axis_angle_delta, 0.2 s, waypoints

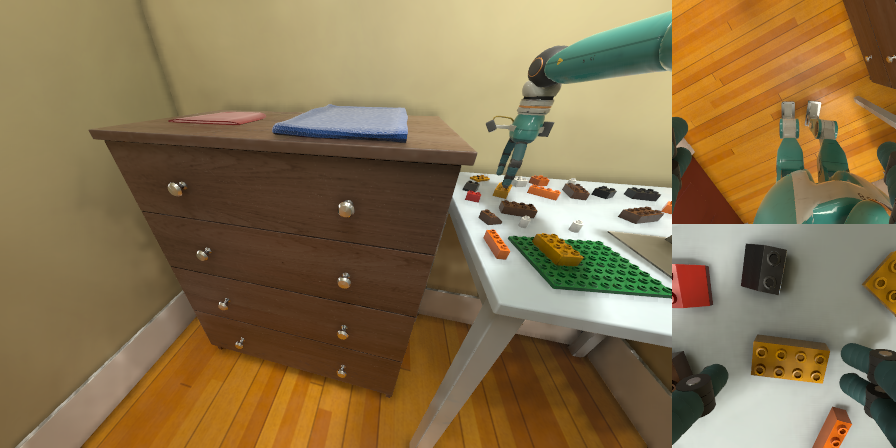R 244 -784 52, -1 1 -100, 24 -97 -1, 78, tips 0 -48 145, 12 47 147, -12 47 147. L 348 132 390, 0 0 -100, 0 -100 0, 126, tips 0 75 145, 12 -74 147, -12 -74 147. Base. Head -46 32. Camera 170 -64 258, 59 -61 -53, -72 -70 0

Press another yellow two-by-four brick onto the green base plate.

right position: -0.4 -0.4 -1.5; rotation: 0.06 0.00 -1.00 0.5; gripper: 7.9; thumb: 0.0 -0.1 0.0; index: 0.0 0.0 0.0; middle: 0.0 0.0 0.0
left position: 0.0 0.0 0.0
base: 0.0 0.0 0.0
head: 0.1 0.0
